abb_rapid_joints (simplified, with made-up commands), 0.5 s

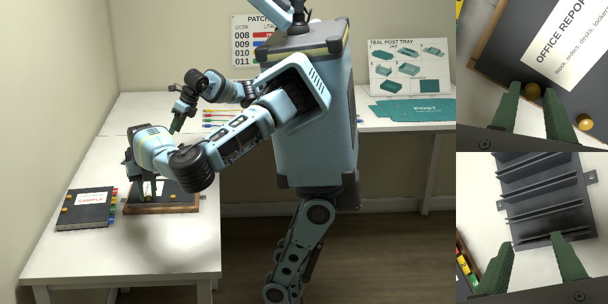R joints 58 19 -53 107 -144 97 66, 486 -53 985, 41 17 -90, -5 -98 -21, 45. L joints 66 51 -67 100 -111 89 -7, 444 297 904, 0 0 -100, -79 -62 0, 28. Torso joints 508. Base. Camera -192 1502 1692, 26 -86 -43, -96 -28 -2
T_ROB_R: MoveAbsJ [57.8,18.6,-52.6,107.1,-143.8,97.3,65.9], v10, fine, tool0;
T_ROB_R: g_MoveTo 45.0;
T_ROB_L: MoveAbsJ [65.5,51.2,-67.4,100.4,-111.3,89.0,-6.6], v10, fine, tool0;
T_ROB_L: g_MoveTo 27.6;
Set_torso [508.1];
Set_base [0.0,0.0,0.0];

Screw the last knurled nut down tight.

T_ROB_L: MoveAbsJ [60.7,49.7,-60.6,100.3,-114.3,92.4,53.9], v60, fine, tool0;
Set_base [-0.2,-0.3,0.0];
